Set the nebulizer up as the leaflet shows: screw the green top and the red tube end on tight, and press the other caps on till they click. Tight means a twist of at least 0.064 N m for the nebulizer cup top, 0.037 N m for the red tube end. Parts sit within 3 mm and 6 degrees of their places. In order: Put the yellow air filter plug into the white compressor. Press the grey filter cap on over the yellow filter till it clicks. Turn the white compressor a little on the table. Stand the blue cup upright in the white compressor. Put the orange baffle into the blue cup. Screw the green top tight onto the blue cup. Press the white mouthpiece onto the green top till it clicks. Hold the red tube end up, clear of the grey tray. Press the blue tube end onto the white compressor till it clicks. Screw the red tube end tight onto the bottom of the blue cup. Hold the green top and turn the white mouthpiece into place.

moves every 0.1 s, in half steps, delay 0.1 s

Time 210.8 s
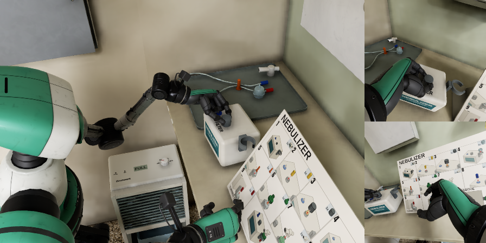C539 R514684389515551585598479496028t515517625i515576625m506544574r490540566l479539560e440683278 L521686472557565450433502426011t521472624i515435625m507455562r490457556l478459551e421718497

L502504501t500474491i505526490
Lt499491498i501509498
Lt499500500i499499500
Lt500499499
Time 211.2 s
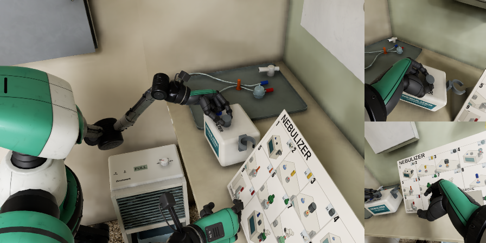C539 R514684389515551585598479496028t515517625i515576625m506544574r490540566l479539560e440683278 L521686472557565450433502426013t521474624i521436626m507455562r490457556l478459551e421718497

L503502499t500500499i498498499
Lt500501500i499498500
Lt499505500i499494500m500500502r500501501l500501501
Lt497506500i500493500m500501506r500501502l501502503
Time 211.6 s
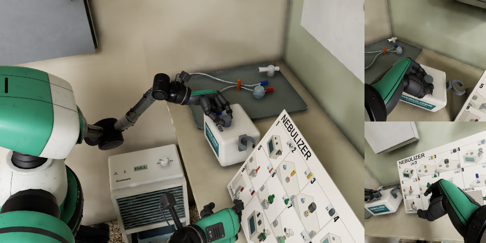C539 R514684389515551585598479496028t515517625i515576625m506544574r490540566l479539560e440683278 L522686472558565450433503426017t521476624i515432625m507455562r490457556l478459551e421718497

Lt495504500i500496500m500502507r500502506l501502505
Lm500501507r500501504
L498498499m499500506
L498486499t499499500r500502503l500500502
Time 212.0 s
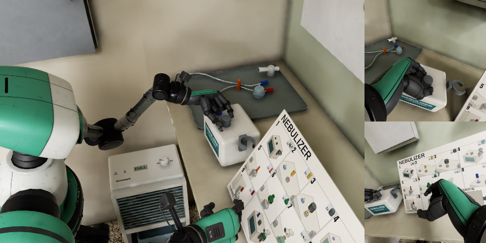C539 R514684389515551585598479496028t515517625i515576625m506544574r490540566l479539560e440683278 L522686472558565450433502426023t516480624i515427625m507457571r490459561l479461556e421718497

L498470499r500502503
L498464499r500501503l500500502
L498468499t499500500m500500501l500500502
L498480499r500499501
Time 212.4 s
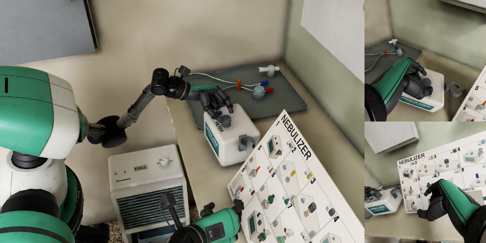C539 R514684389515551585598479496028t515517625i515576625m506544574r490540566l479539560e440683278 L521681472558565450433503426023t516480624i515427625m506457573r490461564l478461558e424716497

Lr500499501
Lr500499501
Lt500498500i500502500
Lt500496500i500505500r500500501
hold
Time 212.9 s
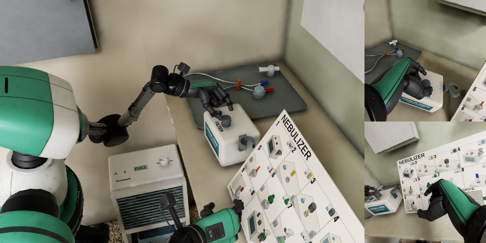C539 R514684389515551585598479496028t515517625i515576625m506544574r490540566l479539560e440683278 L521679472557565450433502426022t515479624i515427625m506457574r490460565l478461559e426715498

Lt500496500i500505500
Li500505500
Lt500497500i500505500
Lt500497500i500505500
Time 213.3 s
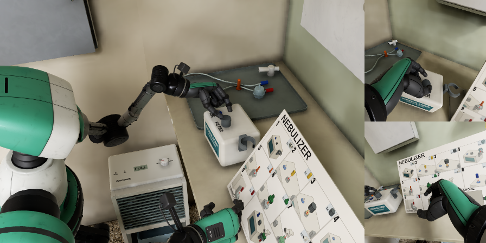C539 R514684389515551585598479496028t515517625i515576625m506544574r490540566l479539560e440683278 L521679472557565450433502426015t515475624i515433625m506457574r490460566l478461559e425715498

Lt500497500i500505500
Lt500497500i500505500
Lt500497500i501505500
Lt500496500i501506500
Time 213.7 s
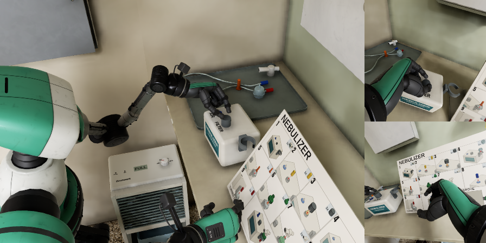C539 R514684389515551585598479496028t515517625i515576625m506544574r490540566l479539560e440683278 L521679472557565450433502426008t515471624i516440626m506457574r490460566l478461559e425715498

Li501506500
Lt499496500i500506500
Lt499496500i500505499
Lt500496500i500504499
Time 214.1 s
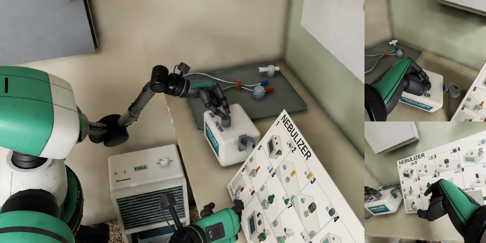C539 R514684389515551585598479496028t515517625i515576625m506544574r490540566l479539560e440683278 L521679472557565450433502426001t515468624i516446626m506457574r490460566l478461559e425715498

Lt500496500
L500502500t500496500
L500508500t500496500
L500516500t500496500
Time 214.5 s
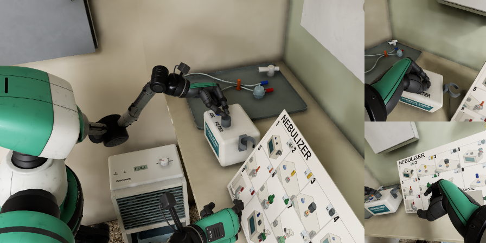C539 R514684389515551585598479496028t515517625i515576625m506544574r490540566l479539560e440683278 L521680472557565450433502426000t515462624i517449625m506457574r490460566l478461559e425715498

L501520498t500495500
L501520498t500497499i500503499
L503524499t499489496i502512496m500500498r500500498l501500499
L504530499t500479491i504523490m500500497r500500497l501500497
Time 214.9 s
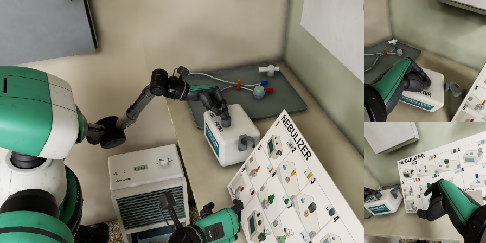C539 R514684389515551585598479496028t515517625i515576625m506544574r490540566l479539560e440683278 L521681472559564450433503426000t518460625i516448626m506457574r490460566l478461559e423716497

L504536499t501472487i506529485m500500497
L505540498i505528485m500500497r500500497l501500497
L505540498m500500497r500500497
Lm500500497r500500497l500500498
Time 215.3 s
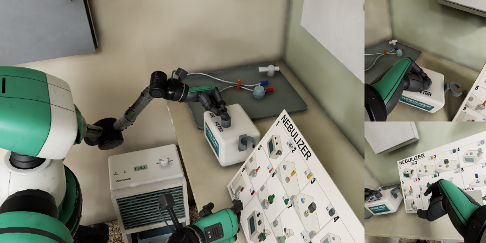C539 R514684389515551585598478496028t515517625i515576625m506544574r490540566l479539560e440683278 L521682472560562450433505426000t520459624i518450625m506457570r490460562l479461556e421718497

L508538496t499473487m500500497r500500497l500500498
Lm500500497l500500498
Lm501500497r500499497l500499498
Lm501500497
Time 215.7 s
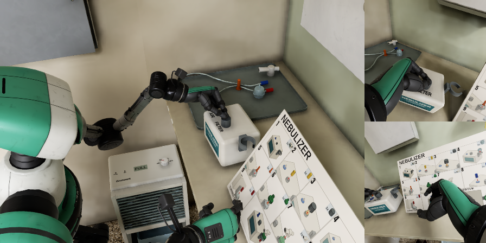C539 R514684389515551585598479496028t515517625i515576625m506544574r490540566l479539560e440683278 L521682472560562450433505426000t520459624i518450625m506457566r491460559l479461553e421718497

L508536496t499471486i505529484m500499498l500499499
L508524496t499470485i505530483m500499498r499499499l500499499
L505510498t499471486i505529484
L505496498t500472486i505528484m500499499r499499499l500499499
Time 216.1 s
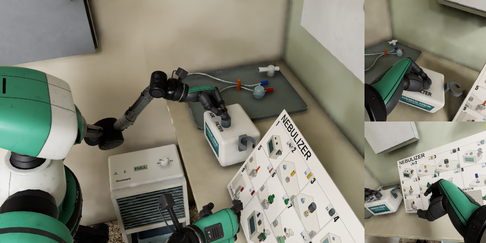C539 R514684389515551585598479496028t515517625i515576625m506544574r490540566l479539560e440683278 L521682472559563450433504426000t519458624i518450625m507456563r490459557l478459552e422718497

L503486499i505528485
L501484498t499483492i503516492m500500503r500500501l500500501
Lt498505498i500494499m500501506r500501504l501501503
Lt497521500i498475501m500502508r500501508l501502507
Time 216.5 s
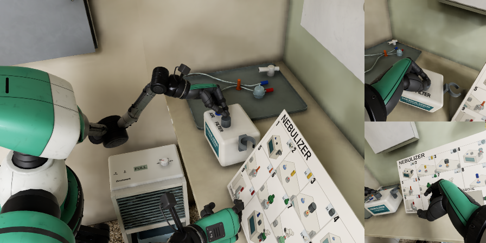C539 R514684389515551585598479496028t515517625i515576625m506544574r490540566l479539560e440683278 L521680472558565450433503426000t518458624i517449625m507455564r490459557l478459552e425716497

Lt497522501i498477500m500501508
hold
Lr500500502l500500502
Lt500502500r500500502
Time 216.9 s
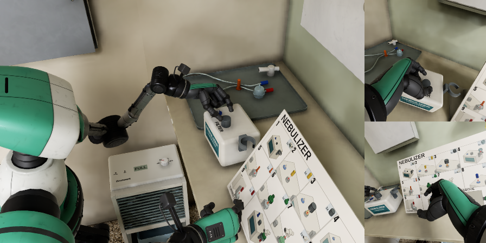C539 R514684389515551585598479496028t515517625i515576625m506544574r490540566l479539560e440683278 L521680472557565450433502426023t515480624i515426625m507457573r490460564l479461558e425715497

hold
hold
L500502500
L498510499
L498520499
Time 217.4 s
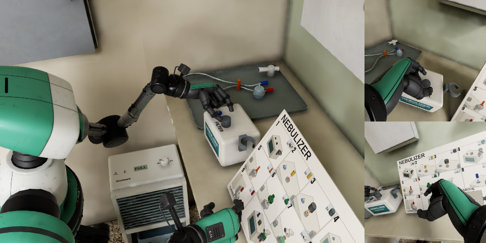C539 R514684389515551585598479496028t515517625i515576625m506544574r490540566l479539560e440683278 L521680472558565450433503426024t515481624i515426625m507457574r490460566l479461559e425716497

L498526499
L498524499
L498514499
hold
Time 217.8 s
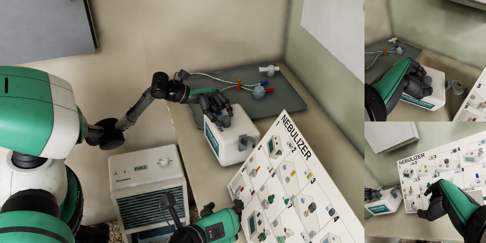C539 R514684389515551585598479496028t515517625i515576625m506544574r490540566l479539560e440683278 L521685472558565450433503426024t515481624i515426625m507457574r490460566l479461559e422718497

hold
Lt500497500i500502500
Lt500495500i500504500
Lt500495500i500504500
Lt500495500i500504500
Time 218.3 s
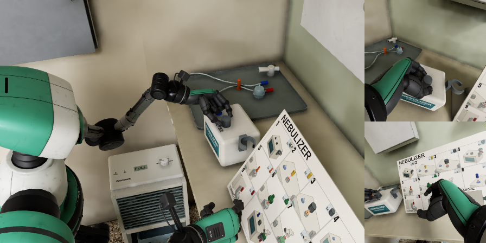C539 R514684389515551585598479496028t515517625i515576625m506544574r490540566l479539560e440683278 L521685471558565450433503426020t515477624i515428625m507457574r490460566l479461559e421718496

Lt500496500i500504500
Lt500496500i500504500
Lt500496500i500501500
Lt500499500i500501500
Lt501489497i502512497m500500499r500500498l500500499
Lt502478492i503523492m500500497r500500497l500500497
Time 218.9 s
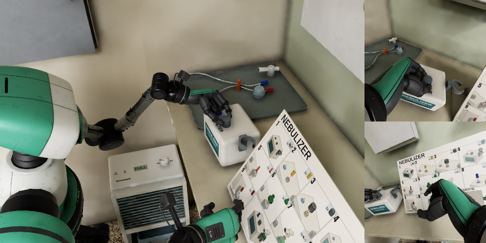C539 R514684389515551585598479496028t515517625i515576625m506544574r490540566l479539560e440683278 L521685471558565450433503426014t515473625i515431625m507457574r490460566l479461559e421718496

Lt503471488i505530488l501500497
L500496500m500500497r500500497
L500492500t503472489m500500497r500500497l501499498
L500490500t504472489i505529489m500500497l501499498
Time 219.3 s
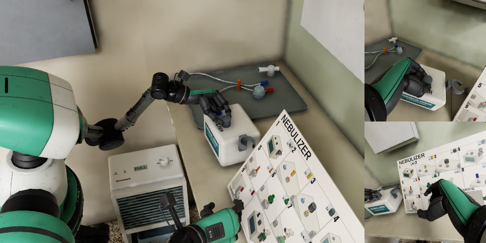C539 R514684389515551585598479496028t515517625i515576625m506544574r490540566l479539560e440683278 L521685472557565450433502426010t514470624i515433625m507457570r490460562l479460556e421718496

Lm500500497r500500497l500500498
L500492500m500500497l500500498
Lm500500497r500499497l500500498
hold
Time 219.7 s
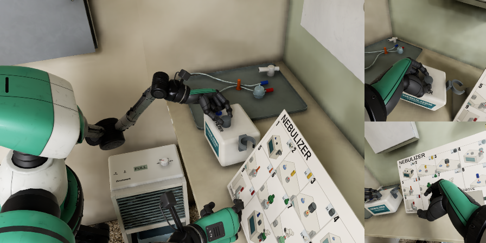C539 R514684389515551585598479496028t515517625i515576625m506544574r490540566l479539560e440683278 L521685472557565450433502426011t515471624i522434625m507457566r490460559l479460553e422718497

Lt505471489m500499498r500499498l500499498
Lt507478493i497519492
R499500502 Lt504493499i498503499m500500501r500500501l500500501
Lt502501500i500495501
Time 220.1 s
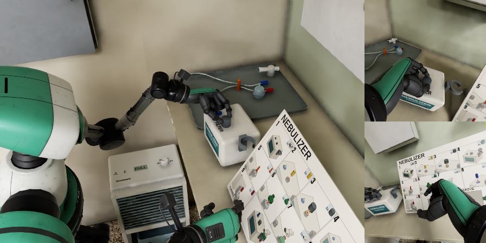C539 R514684389515551585598479496028t515517625i515576625m506544574r490540566l479539560e440683278 L521684471558565450433503426008t511470624i522439624m507456564r490459557l478459551e422718496

Lt503502500i502495501
Lt503502500i502494501
Lt501502500i501494501
Lt501507500i500491501m500500501r500501501l500501501
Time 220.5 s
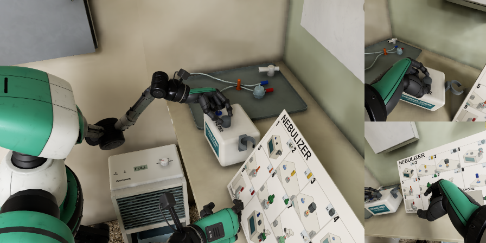C539 R514684389515551585598479496028t515517625i515576625m506544574r490540566l479539560e440683278 L521684472558565450433503426013t513473624i523434625m507456565r490459559l478459553e422718497

Lt501510500i496491500m500501505r500501504l501502503
Lt502508500i496494500m500500506l501501504
Lt502503501i495499500m499500506r500500504
Li496500500r500499503l500500503
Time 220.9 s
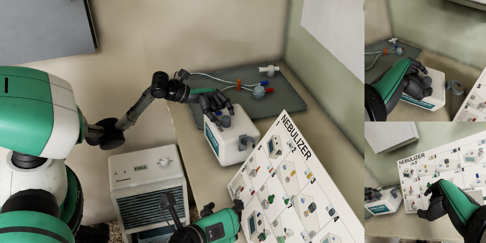C539 R514684389515551585598479496028t515517625i515576625m506544574r490540566l479539560e440683278 L521684472558565450433502426026t514482624i519425626m507457571r490460562l479461556e422718497

Li497500500m500500503r500500502
Lt500499500i498500500r500500502l500500502
hold
hold
L501478498500502500500
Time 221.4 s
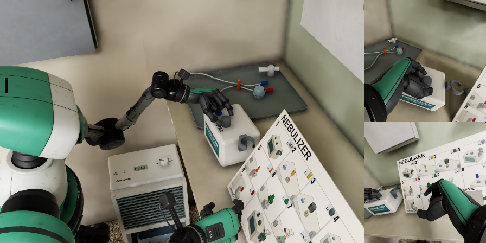C539 R514684389515551585598479496028t515517625i515576625m506544574r490540566l479539560e440683278 L521684472557565450433502426025t515481625i515425626m507457574r490460566l479461559e422718497

L504456495502506501500
L513446486508516507500
L522452474513524511500
L526460467515530512500
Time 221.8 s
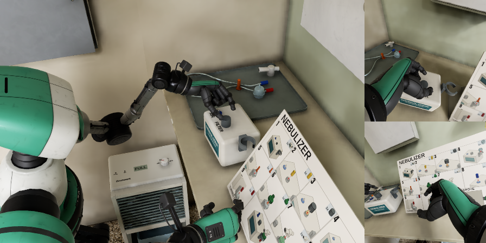C539 R514684389515551585598479496028t515517625i515576625m506544574r490540566l479539560e440683278 L523676469552568448427503431025t515481625i515425626m507457574r490460566l479461559e428713498

L527472465514534513500
L524486466515534512500
L522500467513534511500
L520518467514534509500
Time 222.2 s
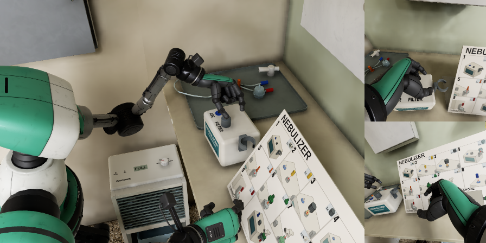C539 R514684389515551585598479496028t515517625i515576625m506544574r490540566l479539560e440683278 L527672462533578447413503450025t515481625i515425626m507457574r490460566l479461559e440703497

L519528469514534509500
L516532472514530507500
L512526477511524506500
L506516487506514502500
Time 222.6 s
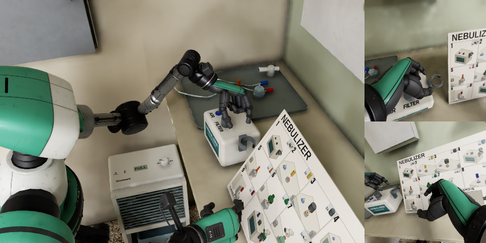C539 R514684389515551585598479496028t515517625i515576625m506544574r490540566l479539560e440683278 L530678456515585449404500472025t515481625i515425626m507457574r490460566l479461559e444700495

L501506496502506501500
hold
hold
L500498500
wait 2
L506512502
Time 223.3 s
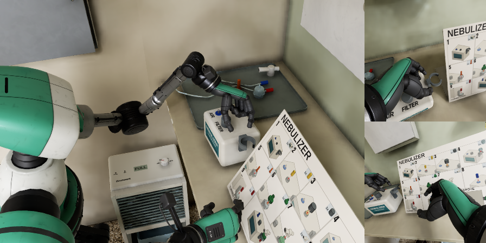C539 R514684389515551585598479496028t515517625i515576625m506544574r490540566l479539560e440683278 L531679455512586450403500476025t515481625i515425626m507457574r490460566l479461559e445699494

L509524503
L510530501
L506528500
L503526497
